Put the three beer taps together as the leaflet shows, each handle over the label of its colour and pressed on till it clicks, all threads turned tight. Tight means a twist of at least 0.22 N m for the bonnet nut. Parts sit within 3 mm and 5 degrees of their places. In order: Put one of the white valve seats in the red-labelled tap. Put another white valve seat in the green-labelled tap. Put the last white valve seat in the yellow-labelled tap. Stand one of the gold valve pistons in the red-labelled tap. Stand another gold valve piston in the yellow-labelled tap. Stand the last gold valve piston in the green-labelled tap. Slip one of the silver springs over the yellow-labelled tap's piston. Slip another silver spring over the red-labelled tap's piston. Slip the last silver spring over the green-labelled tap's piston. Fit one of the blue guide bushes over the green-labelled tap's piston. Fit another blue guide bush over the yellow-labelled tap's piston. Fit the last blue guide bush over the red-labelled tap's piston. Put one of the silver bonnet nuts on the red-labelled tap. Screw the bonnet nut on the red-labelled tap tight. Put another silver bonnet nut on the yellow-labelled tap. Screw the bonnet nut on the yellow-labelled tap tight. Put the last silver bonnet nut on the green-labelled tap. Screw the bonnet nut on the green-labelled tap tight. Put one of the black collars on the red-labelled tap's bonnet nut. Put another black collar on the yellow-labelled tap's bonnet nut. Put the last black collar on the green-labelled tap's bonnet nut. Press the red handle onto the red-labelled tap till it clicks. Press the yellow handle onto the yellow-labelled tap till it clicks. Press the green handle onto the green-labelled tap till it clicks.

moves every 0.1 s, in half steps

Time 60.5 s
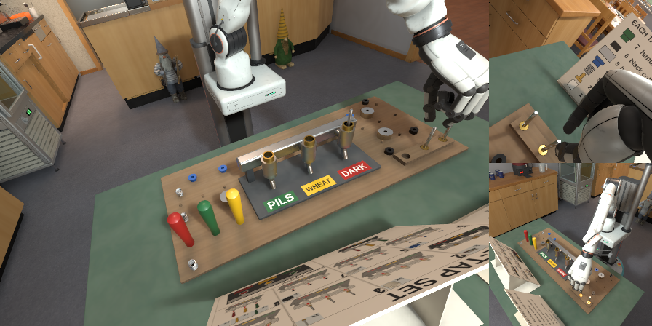C544 R610599374500600500568500426005t521547677i522585678m509562605r486557594l469556585e512501462

R496534501500500498500
R496528501
R498516500
hold
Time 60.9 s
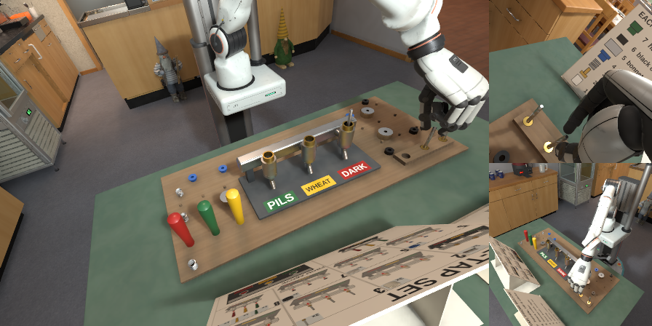C544 R610605374501600500568499426005t521547677i522585678m509562605r486557594l469556585e513503460

hold
hold
Rt500505500i500497500
Rt500507500i500495500
Ri500494500
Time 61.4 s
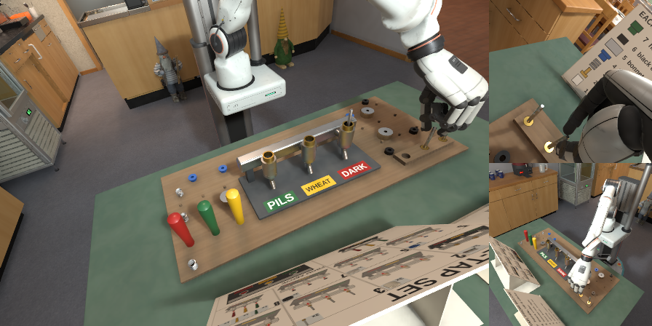C544 R610606374501600500568499426000t521551677i522583678m509562605r486557594l469556585e513503460

Rt500507500i501494500
Rt500506500i501494500
Rt501504498i501496498r500500499l501500499
Rt501506497i501494497m500499496r500500496l501500496
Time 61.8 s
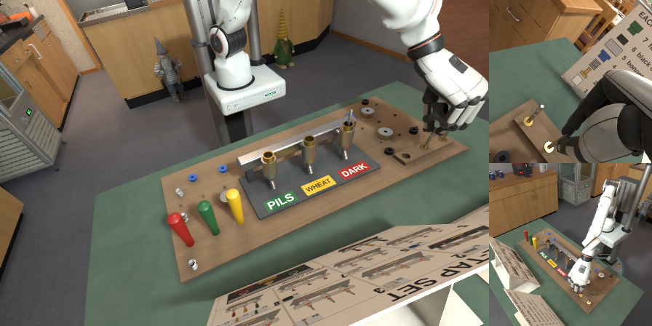C544 R610605374501600500568499426000t521554678i523580679m509562605r486557594l470556585e513503460

hold
Rm500500495r500500496l501500496
Rm500500495r500500496l500501496
hold
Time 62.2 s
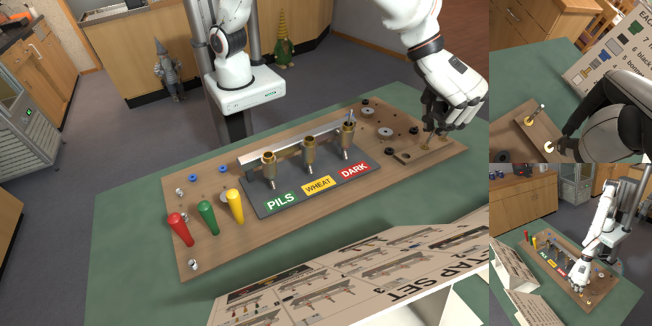C544 R610606374501600500568499426000t521555677i523579678m509562599r486557589l470556580e513503460

Rm500500496r500501496l500501497
R496486501
R496472501m500501497r500502498l500501498
R494448499
